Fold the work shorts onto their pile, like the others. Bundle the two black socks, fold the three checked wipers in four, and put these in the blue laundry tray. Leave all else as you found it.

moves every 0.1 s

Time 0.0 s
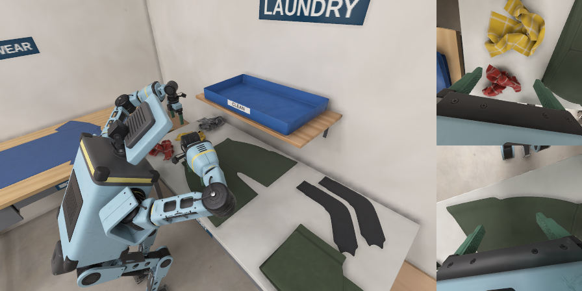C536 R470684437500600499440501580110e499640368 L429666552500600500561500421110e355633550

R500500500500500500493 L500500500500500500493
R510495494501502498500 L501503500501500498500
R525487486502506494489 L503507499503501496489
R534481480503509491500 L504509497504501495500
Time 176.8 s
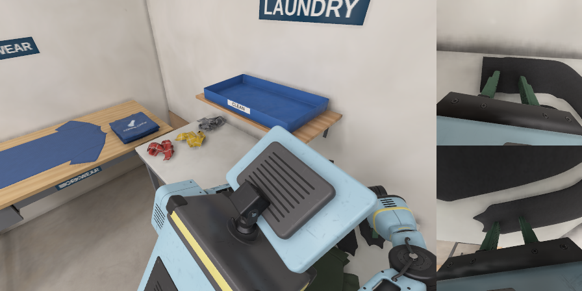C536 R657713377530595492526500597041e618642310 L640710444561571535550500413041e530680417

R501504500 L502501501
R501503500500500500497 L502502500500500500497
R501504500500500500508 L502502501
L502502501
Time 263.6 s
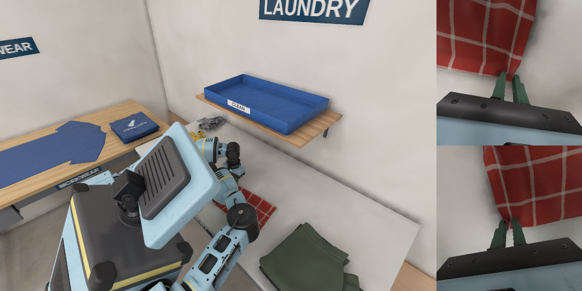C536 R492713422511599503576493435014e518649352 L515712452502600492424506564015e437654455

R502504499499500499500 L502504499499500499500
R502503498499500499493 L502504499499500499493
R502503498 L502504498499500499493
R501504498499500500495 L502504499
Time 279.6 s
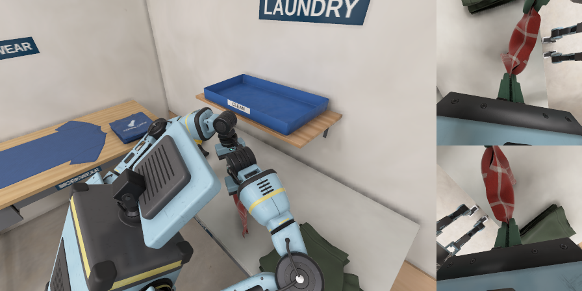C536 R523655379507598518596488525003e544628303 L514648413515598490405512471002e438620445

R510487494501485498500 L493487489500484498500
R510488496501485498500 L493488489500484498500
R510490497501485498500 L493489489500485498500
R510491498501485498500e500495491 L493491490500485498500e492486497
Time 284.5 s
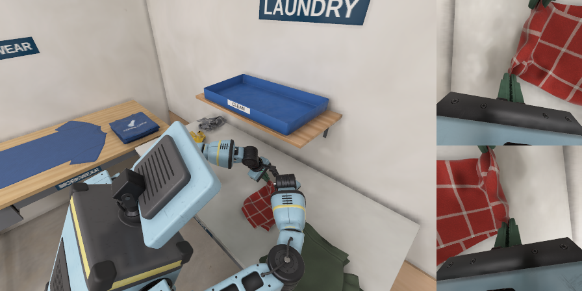C536 R579702416528587541573453549003e543655320 L558698446545587519436547439002e455645437

R517522515504501496500 L520528519504499495500
R515521513504501496500 L518526517504499495500
R510512507 L511516510503499497500
R503503503501500498500 L504505503
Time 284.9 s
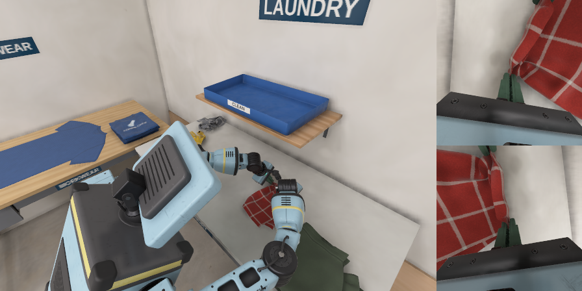C536 R584709421532584544572448547003e540660325 L564707451549584523439552440002e461654430

R500499500
hold
hold
hold
R499500500
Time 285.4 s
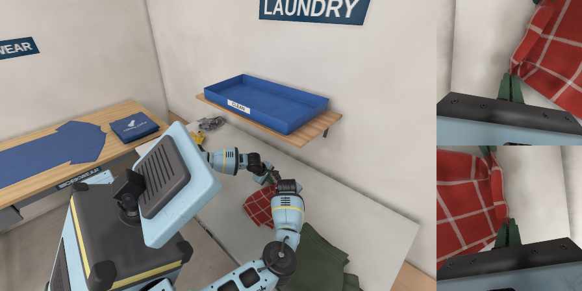C536 R584709421533584544571448547003e540660324 L564707451549584523439552440002e461654430

R498500499 L498500500 B502499500
R497500499 L496500499 B504498500
R496501499 L496501499 B505497501
R494501498 L494501499 B506496501
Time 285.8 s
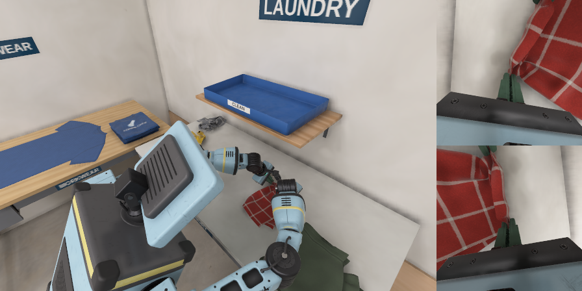C536 R584709421533584544571447547003e543660324 L564707452549584524439552440002e461654433

R491500498 L492500498 B507496501
R490500498 L491500497 B508495501
R490500497 L490501498 B509494501
R490500496 L489500498 B510494501
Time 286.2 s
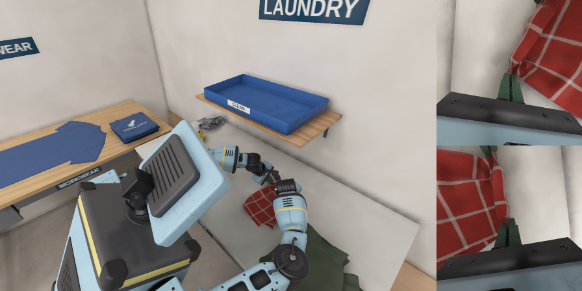C536 R584709421533584544571447547003e548660322 L564707451549584524440553440002e460652439

R488500497 L488500496500501500500e487492513 B511493501
R486500497e503496495 L486500497e488491513 B512493501
R486500496500501500500 L486500497 B513492501
R486501496 L486500497 B514492501
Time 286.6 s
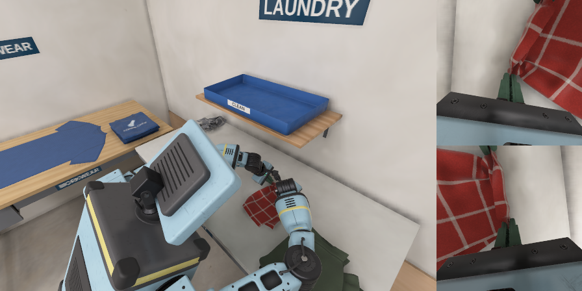C536 R584709421533583544571447546003e555659320 L564707451550583524439553441002e461649445

R485501496 L485501496 B514492501
R485501496 L485501496 B514492501
R485500496 L485500497 B514491502
R485500496 L485500496 B514491502
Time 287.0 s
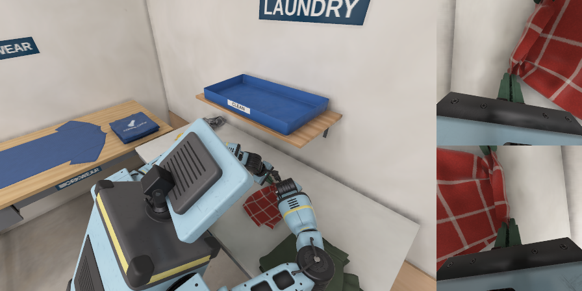C536 R584709421533583544571447547003e563659320 L564707451550583524440553440002e462647451

R485500496 L485500497 B513492501
R485500496 L485500497 B513492501
R486500496 L485500497499501500500e490494507 B513492502
R487500496499501500500 L487500497 B513493502
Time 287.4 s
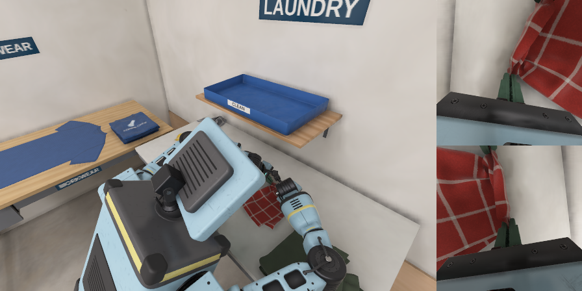C536 R584709420533583544571447547003e571659320 L564707451550584523440553440002e463645456

R488501497 L488500497 B512493501
R487500498 L488501497 B511493501
R489500497 L489500497 B510494501
R491500497 L490500498 B509495501
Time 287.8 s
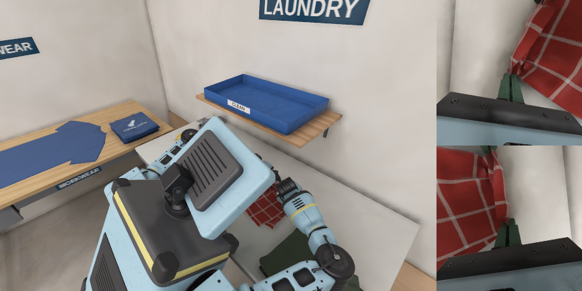C536 R584709420533584544571448547003e577658321 L564707451550584523440553440002e464644459

R492500498 L491500498 B508495500
R492500498 L493500498 B506496500
R494500498 L495500498 B505497501
R495500499 L496500499 B504498501
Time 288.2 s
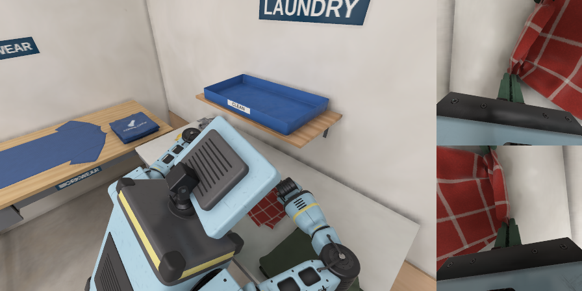C536 R584709420533584544571448547003e580658321 L564707451550584523440552440002e465644461

R497500500 L497500500 B503498500
hold
hold
hold
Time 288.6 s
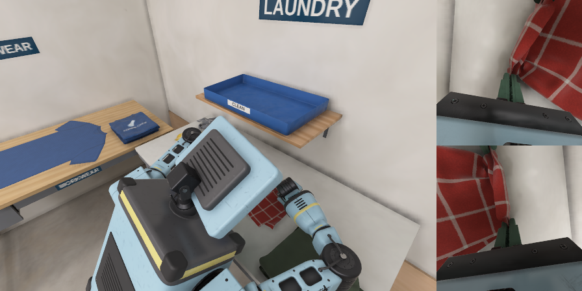C536 R584709420533584544571448547003e581658321 L564707451550584523440552440002e466643462

hold
R500500500
hold
hold
R500501500496499504500 L500501500496501505500
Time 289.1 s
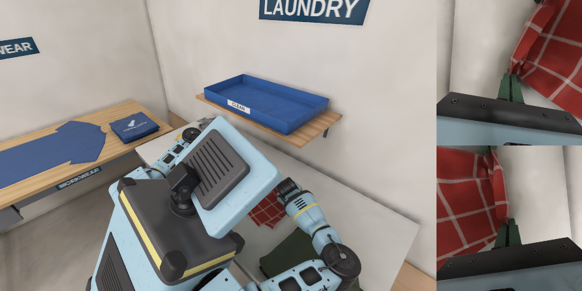C536 R584709420532584543571449548003e581658321 L564707451549584522439551440002e466643462

R500502500492498509500 L500502501492502509500
R501501501491498511500 L501503501491502511500
R500501501491498511500 L501503500491503511500
R500500500491498511500 L500502500491503511500
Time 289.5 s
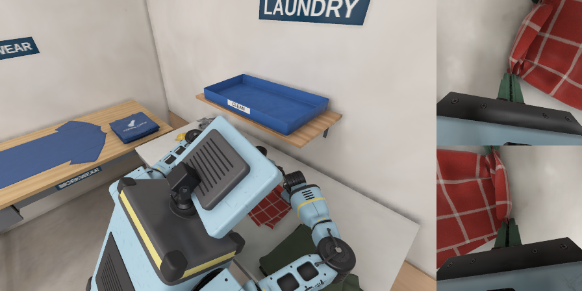C536 R584710420516593532577468555003e579658326 L564708451535593509430532437002e469645459

R500501500491497511500 L500501500491502511500
R500501500491497511500 L500501500491502511500
R499501500491498510510 L500501499492503511510
R499500500493499507508 L501500500494502508509
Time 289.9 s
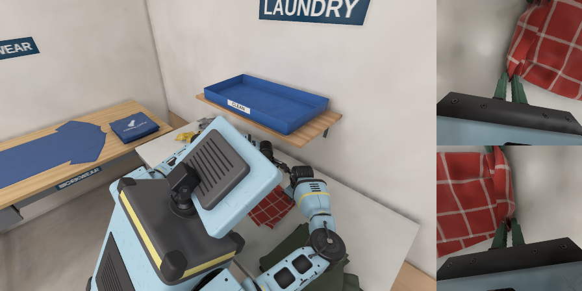C536 R584710420500598520579488561013e576658333 L564709451519598495424512437012e476648455

R501499501496499504515 L501500500496501504515
R502499501 L501500501
R502499502500500500518 L502499502500500500523
R503499503502501498500 L504498503502499498500
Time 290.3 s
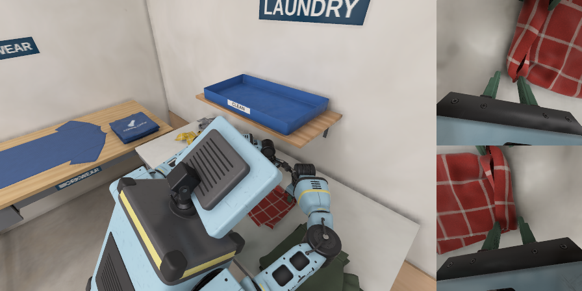C536 R585710421498598518578491561036e574657336 L565708452517598493423509437036e479649453

R505496504504501496504 L505496504504499496503
R508490506506501493500 L505491506506498493500e493488505
R508484506508502491500 L506486506508498490500e489484507
R504483501508502490500 L502484502508498491500
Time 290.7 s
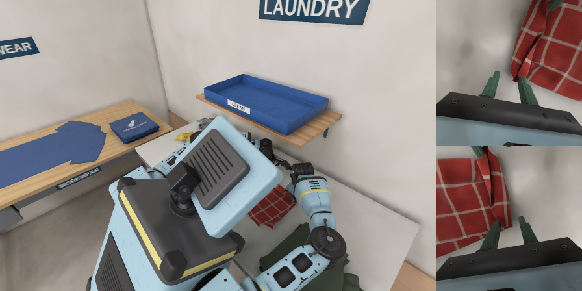C536 R588705423509596527578476558040e575655333 L567704454528596503427524436039e476645455

R499484493507502491496 L496486498507498492497
R493488483506502493500 L490488495506498492500
R488487475506502493500 L485487493506499492496
R482488466506502493500 L478487489506499493500
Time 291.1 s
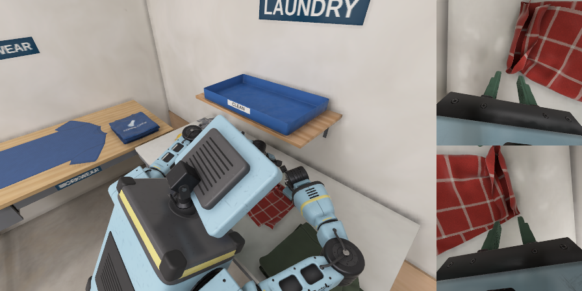C536 R585700417520592535576463553036e581652321 L563699452538592512431537437034e467639460

R480490462506501493500 L475489486506499493500
R487494475 L484493490
R495499492500500499500 L495498497
hold
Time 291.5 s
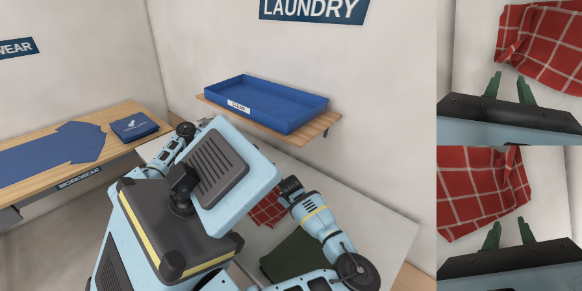C536 R579696407527588539574455550036e584651311 L556695448544588517435545439034e460636463

R500501501
L500500499500500500500
hold
hold
hold
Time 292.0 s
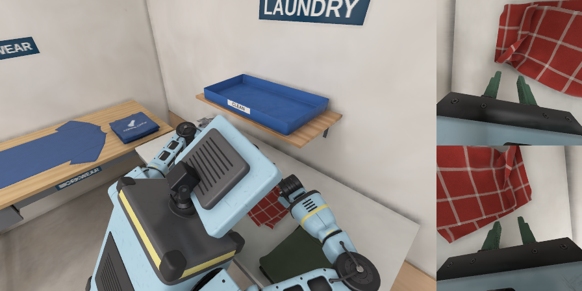C536 R579697407527588539574455551036e584651311 L557696448544588517435545439034e460636463

hold
R494500494499506503497 L500501499503505502500
R487501488498513506500 L501502499506511505497
R485501485497515506500 L502502498508513506500e508493494
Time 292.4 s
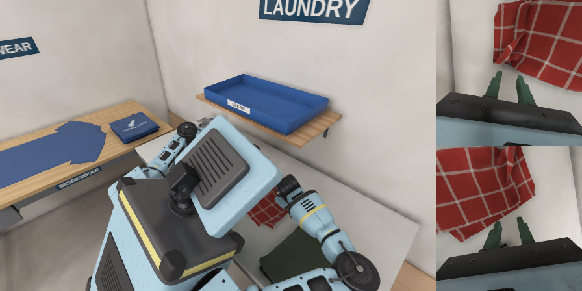C536 R575697403526590534582460542033e584651311 L557696448542589518427545449031e461636462

R485501486497515506500 L502502498508512506500
R486501487497514507500 L501501498507512506500
R487500488497514507497e499496503 L501501498507513505500
R487502488496515507500e499495503 L502502498507513505500
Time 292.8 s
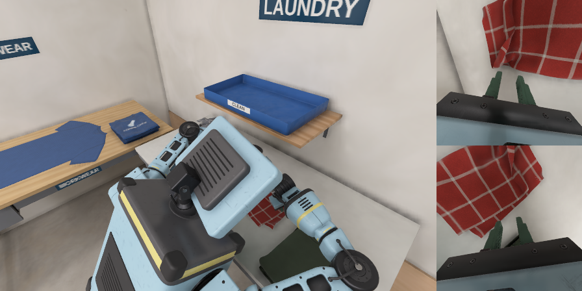C536 R569697398524594525593470524030e584650313 L557697447538590521415543469031e464634460

R487501489496515507500e499499504 L502502497507513506497
R488501490497514507500e499500503 L503501497507512506500
R489502490497514507500 L502502497508512505500
R490501491497515507500 L502502497508513505500
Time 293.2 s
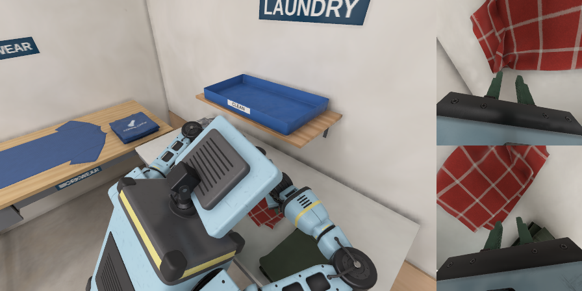C536 R564697394519597517598480506030e583650314 L558697445535590524409539488028e468633458

R490501492497515507497 L502503497507513506500
R492501493497515506500 L503502498506513505500
R493502494498515506500 L503502497506513505500
R493502495498515505500 L503502496505513505500
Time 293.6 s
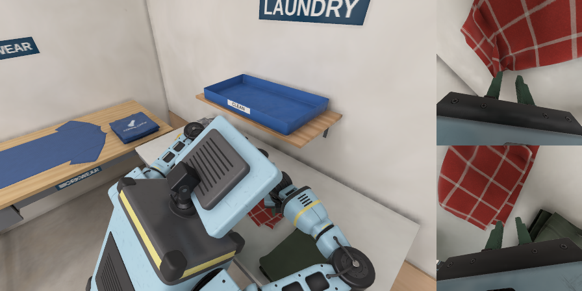C536 R560698391512599509598490480027e583651315 L560699444532591526406530513028e471633456

R493503495499515505500 L504502495504513504500
R493505496499515505500 L504502496504513504500
R494507496499515505500 L504502496504513504500
R494508497499515505500 L505502496504513504500e506498495
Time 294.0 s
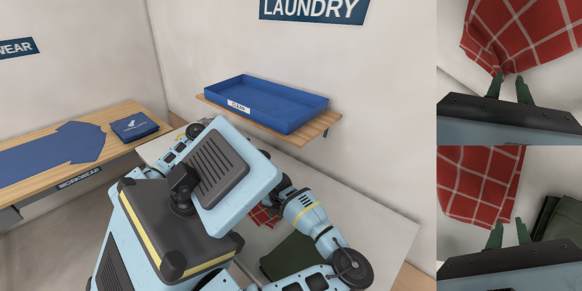C536 R557700389506600506591497458027e583653315 L561700442532591526409523534028e473633454

R494508497498515505500 L505502496504513504500
R495509498498516505500 L505502496504513504500
R495510498499516505500 L505502496504513504500
R496510499499515504500 L505502495504513504500
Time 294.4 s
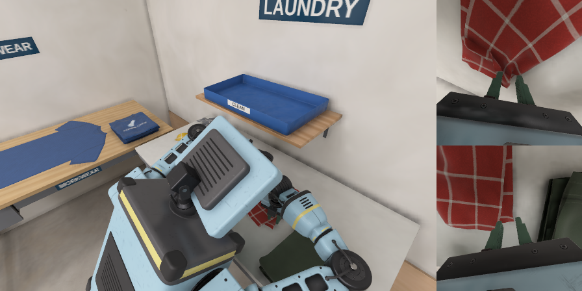C536 R555704388500600503578502438027e583656315 L564700440531592525416514553028e476633452

R497509500499514504500 L505502495503512504500
R498506500499509503500 L503502498502507503500
L501501500
hold
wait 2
